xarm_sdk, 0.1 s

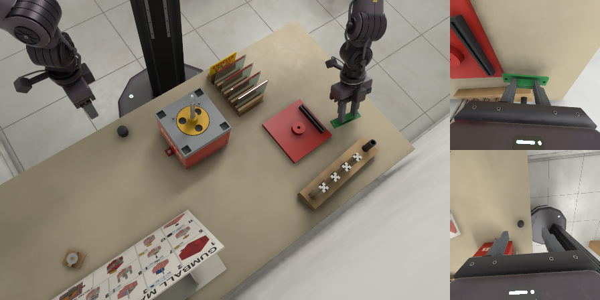R 357 -203 1002, 0 0 -100, -91 -42 0, 70. L 429 528 853, 45 12 -88, -27 96 0, 35. Base. Camera 816 9 1783, -34 13 -93, 18 98 7
right.set_servo_cartesian([356.5, -202.7, 1002.0, -179.7, 0.0, -65.2])
right.set_gripper_position(543)
left.set_servo_cartesian([429.1, 527.8, 853.1, -179.7, 27.8, -164.5])
left.set_gripper_position(268)
base.move(0.0, 0.0, 0.0)

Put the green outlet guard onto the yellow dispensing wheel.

right.set_servo_cartesian([356.9, -203.2, 1001.8, -179.7, 0.1, -65.2])
left.set_servo_cartesian([439.4, 485.2, 880.5, -179.6, 27.7, -163.9])
left.set_gripper_position(0)
base.move(0.0, -0.2, 0.0)
